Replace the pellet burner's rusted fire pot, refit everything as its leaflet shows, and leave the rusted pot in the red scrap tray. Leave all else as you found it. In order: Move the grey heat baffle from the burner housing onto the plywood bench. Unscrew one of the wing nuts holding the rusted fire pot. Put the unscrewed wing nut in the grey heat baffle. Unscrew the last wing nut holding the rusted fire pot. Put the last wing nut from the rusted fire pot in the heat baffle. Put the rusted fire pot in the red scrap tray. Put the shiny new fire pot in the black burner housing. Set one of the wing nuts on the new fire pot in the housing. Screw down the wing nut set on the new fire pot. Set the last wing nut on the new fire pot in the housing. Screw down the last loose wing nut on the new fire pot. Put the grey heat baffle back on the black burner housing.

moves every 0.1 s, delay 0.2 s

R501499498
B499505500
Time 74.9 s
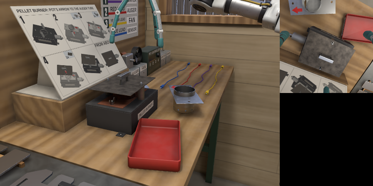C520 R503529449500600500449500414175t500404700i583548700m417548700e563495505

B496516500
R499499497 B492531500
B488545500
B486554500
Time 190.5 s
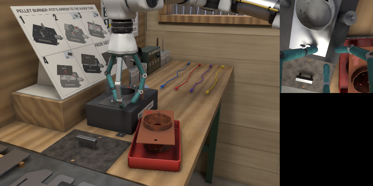C520 R487571424500600500577500436041t500475699i524514699m476514699e561494477

R485499500t500498500
R486499505t500495501
R489499510t500494501
R493499513t500493501
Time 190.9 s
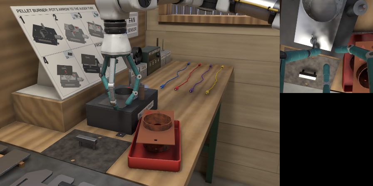C520 R483571422500600500577499436038t500479698i524514699m476514699e558494474

R498499514t500492501
R503499514t500492501
R508500513t500493501
R512500510
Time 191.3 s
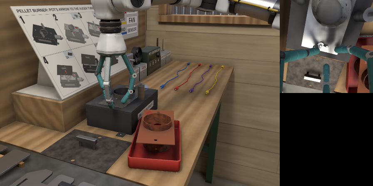C520 R480571427500600499577499436042t500474699i524514699m476514699e559495475

R515500506t500497501
R517499501
R516499495t500502500
R514499491t500504500
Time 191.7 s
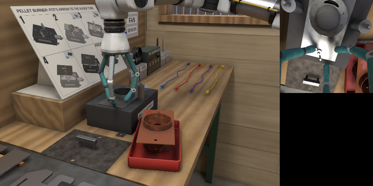C520 R484571430500600499577500436046t500467700i524514699m476514699e562495479

R510499486t500506499e500497499
R506499483t500508499e496497495
R500499482t500509498e493497492
R495499483t500509498
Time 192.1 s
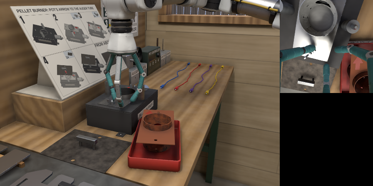C520 R488571428500600500577500436047t500466701i524514699m476514699e563494480

R490499486t500506499
R487499489
R485498494
R485498499t500498500
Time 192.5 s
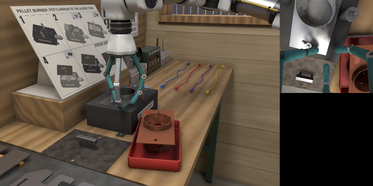C520 R486571423500600500576500436039t500477699i524514699m476514699e560493476

R487499504t500496501
R490499507t500494501
R493499508t500493501
R496499509t500492501
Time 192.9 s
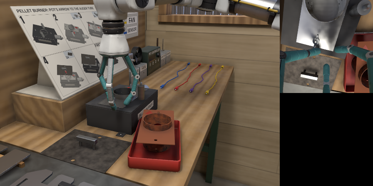C520 R482571423500600500577499436038t500479698i524514699m476514699e558495474

R498499510t500492502
R500499511t500491502
hold
Rt500489502
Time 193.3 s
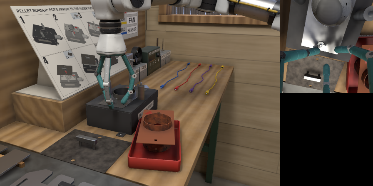C520 R480571426500600499577499436039t500477699i524514699m476514699e558495475

Rt500488502
Rt500487502
Rt500486502
hold
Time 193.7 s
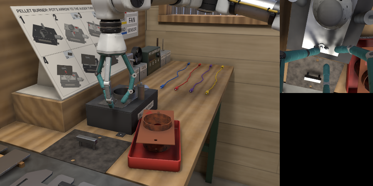C520 R480571426500600499577499437039t500477699i524514699m476514699e559495475

Rt500485502
Rt500487502
R501499502
R500498497
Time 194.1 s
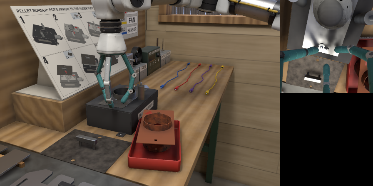C520 R480571426500600499577499437042t500473699i524514699m476514699e559495475

R500494495t500488502
R500487494e497491493
R500479491500505500500t500499500i502501500m498501500
R497472487500511500500t500507498
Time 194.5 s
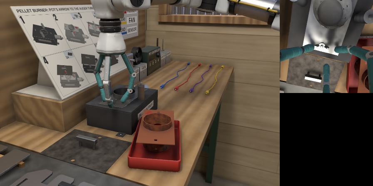C520 R480569426500600499577500436050t500461701i524514699m476514699e558494475

R491479480501522500500t500509498
R484495472501535500500t500507499
R479509465501545500500t500503500e477498467
R477518462500549500500e476501465
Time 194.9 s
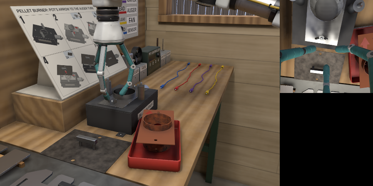C520 R477563419500600500555500417047t500470700i526515699m474515699e555490469

R477521462500550500500e477503465
R478522462500551500500e478506464
R479522463500550500500e479507463
R479521464500548501500
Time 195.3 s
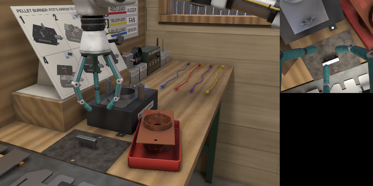C520 R469570406501600500499500400047t500470700i526515699m474515699e547490456

R483516472500538501500
R490509483500523501500
R497503493
R501500498500503501500
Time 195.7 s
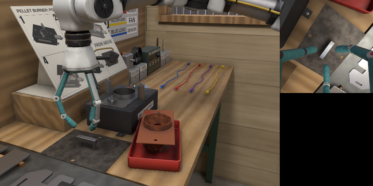C520 R463576398500600500460500409047t500470700i526515699m474515699e542492446

hold
hold
hold
R500510499
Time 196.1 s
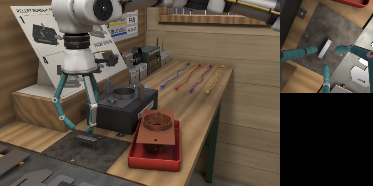C520 R463576397500600500458500409047t500470700i526515699m474515699e542492446

R500521499
R500527499
R500525499e495513497
R501520499
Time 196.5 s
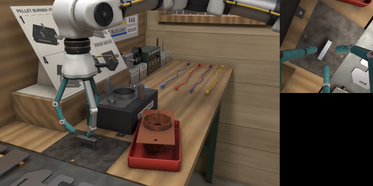C520 R463582398500600500458500409047t500470700i526515699m474515699e541496446

R501517498
R501512499
R500506499
hold
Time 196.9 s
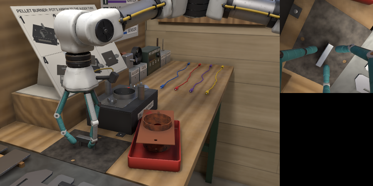C520 R463588398500600500458500409047t500470700i526515699m474515699e540498446

Rt500503500i498499500m502499500
Rt500509500i493496500m507496500
Rt500512500i490494500m510494500
Rt500512500i490494500m510494500
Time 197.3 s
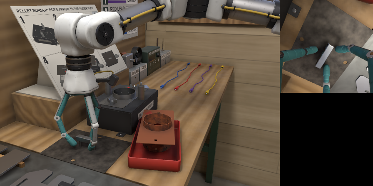C520 R463588398500600500458500409040t500474700i523513699m477513699e540498446

Rt500511500i490494500m510494500
Rt500501500i496498500m504498500
Rt500499499i495497500m504498500
Rt500506498i496497499m503497499
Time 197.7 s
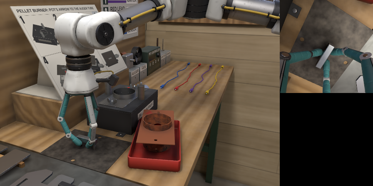C520 R463589398500600500458500409017t500484701i512508700m488508700e540498446

Rt500512497i491494496m508495497
Rt500516496i488492494m512492495
Rm511492495
hold
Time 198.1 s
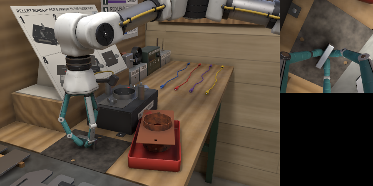C520 R463589398500600500458500409010t500485700i506507698m493507698e540499446

hold
R501494499
R501489499
R500484499
R500481499
R500476499
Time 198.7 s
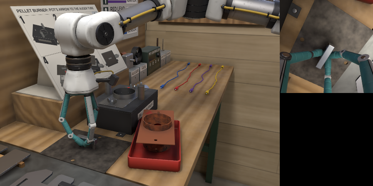C520 R463587398500600500459500409009t500485700i505507698m495507698e540498446

R501474499
R501479499
R501488499
hold
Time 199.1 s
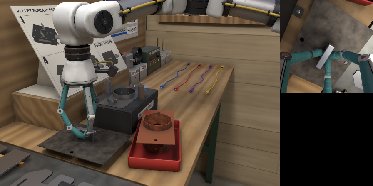C520 R463580398499600500458499409009t500486700i505507698m495507698e541495446

Rt500514495i494491496m506491496
R501497498
hold
hold
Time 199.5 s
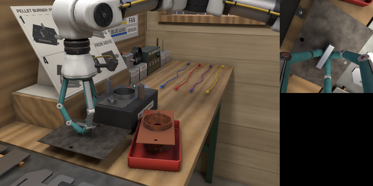C520 R463579398500600500458500409009t500485700i505507697m495507698e541494446

R501480499e500491495
R501461499e503481494
R501441499e505473492
R502434499500499500500e506473491
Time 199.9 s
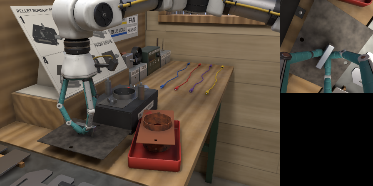C520 R463575398500600500458500409009t500485700i505507697m495507698e542492446

R504435505500495499500i494490497m505491497e507476494
R507441513500488499500e509480502
R512459523501479500500e512487516
R517478532501472500500e514495528
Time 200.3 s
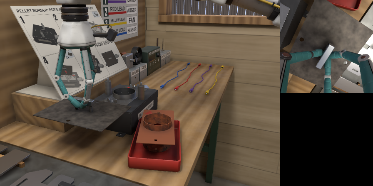C520 R463556398500600500461499408009t500485700i505507698m495507698e545482445

R520493537500467500500e516503537
R520498539500465499500e517507538
R520500539500464500500e516509537
R520500539501465500500e519509536
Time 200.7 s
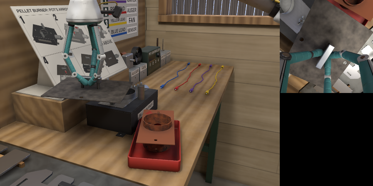C520 R469549409500600500493500400008t500485700i505507698m494507698e551481456

R520501538500465500500e518510534
R520501538500465499500e519510532
R520500538500465499500e521510531
R520500538501465500500e520512530
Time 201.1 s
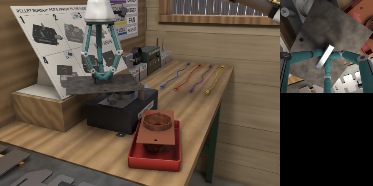C520 R476550425500600499539499408008t500485700i505507698m494507698e557484469

R520501538501465500500e521513529
R519501538500464500500e522513528
R519500538500464500500i495489496m504490497e523510526
R519499536500466500500e522510524
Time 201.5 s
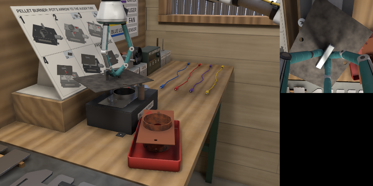C520 R482551437500600500569500428008t500485700i505507698m494507698e565488479

R514499525501476500500e515508516
Re507505508
hold
hold
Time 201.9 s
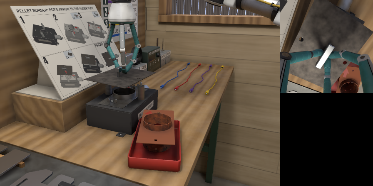C520 R488552449500600500591500458008t500485700i505506698m494506698e571491486

Rt500514495i493493496m507493496
hold
R501499499500500500500
R502501499500498500500
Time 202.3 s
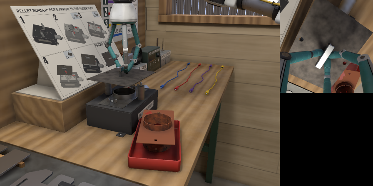C520 R488552449500600500591500458008t500485700i505507698m495507698e571491485

R502505499
R501506499500498500500i494491496m507492496
R501506499
R501504498
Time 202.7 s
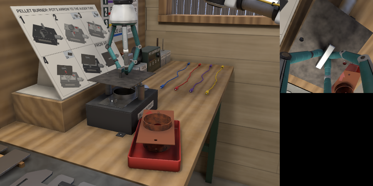C520 R488554449500600500591500460008t500486700i505507698m495507698e571492486

R501504498
R501504498
R501505498
R501505499
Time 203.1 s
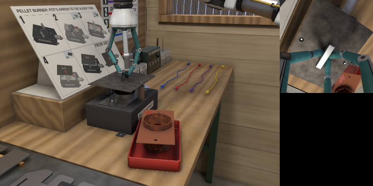C520 R488557449501600500592499460008t500486700i505507697m495507698e571493486

R501503499
hold
hold
R501500498t500510497i495493498m505494498
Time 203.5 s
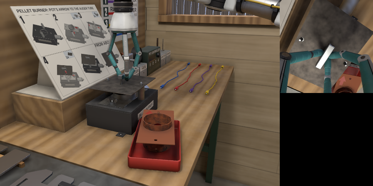C520 R488559449500600500592499460008t500486700i505507697m495507697e571495487

Rt500503499i498498499m502498499
Rt500499500i501500500m499500500
Rt500499500i501501500m499501500
Rt500499500i502501500m498501500
R500499499t500498500i502501500m498501500
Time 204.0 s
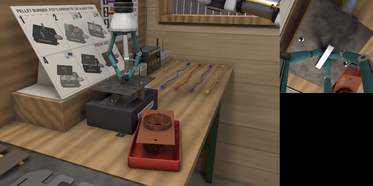C520 R488559449500600500592500460012t500483700i506508697m493508698e571495487

Rt500495499i507503500m494503500
Rt500490499i513505501m488505501
Rt500489500i515506502m485506502
Rt500493500i512504501m488504501
Ri506502501
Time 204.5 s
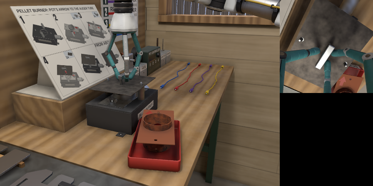C520 R488559449500600500592500460040t500472699i521514699m479514699e571495487

Ri503500500
hold
Ri501500500
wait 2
R501487498
R501475498t500497500i503502500m497502500
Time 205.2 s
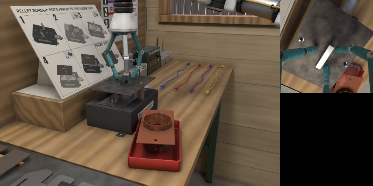C520 R488559449500600500592500460046t500471699i525515699m475515699e571495487

R500462498t500491500i508505500m492504500
R501456498t500486500i512507500m488507500e501479493
R503452497t500484500i514508500m485508500e501477492
R506448496t500484500i515508500m485509500e504473492
